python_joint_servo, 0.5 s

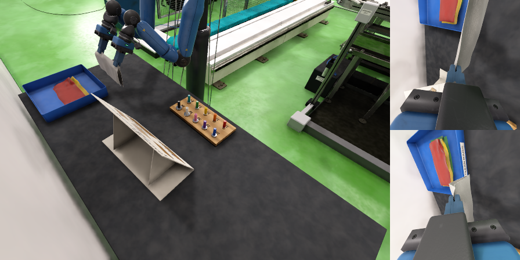R joints -25 6 133 -12 -105 104, 490 -73 214, 57 6 -82, -82 -7 -57, 2. L joints -25 4 136 -17 -108 -70, 475 99 215, 57 5 -82, -82 -7 -57, 2. Torso joints 725. Base. Camera 754 1065 786, -43 -51 -75, -79 61 3
right.servo_j([-0.439, 0.107, 2.318, -0.202, -1.835, 1.807])
right.gripper.move(0.002)
left.servo_j([-0.439, 0.071, 2.370, -0.305, -1.884, -1.220])
left.gripper.move(0.002)
torso.move(0.725)
base.move(0.000, 0.000, 0.000)

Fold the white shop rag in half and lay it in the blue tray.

right.servo_j([-0.441, 0.107, 2.317, -0.205, -1.835, 1.808])
right.gripper.move(0.000)
left.servo_j([-0.437, 0.070, 2.371, -0.303, -1.882, -1.221])
left.gripper.move(0.000)
